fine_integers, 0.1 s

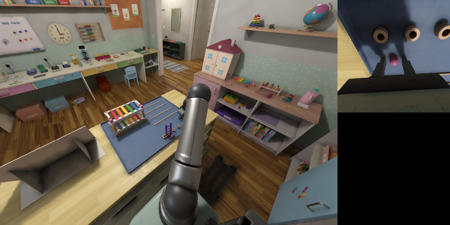R 462 -486 23, 28 0 -96, 0 100 0, 40. Base. Camera -5 94 733, 55 -50 -67, -67 -74 0
46165,-48563,2287,-73,28621,-16,4000,0,0,0

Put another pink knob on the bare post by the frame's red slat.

46165,-48563,2287,-77,28624,-15,0,3,2,0
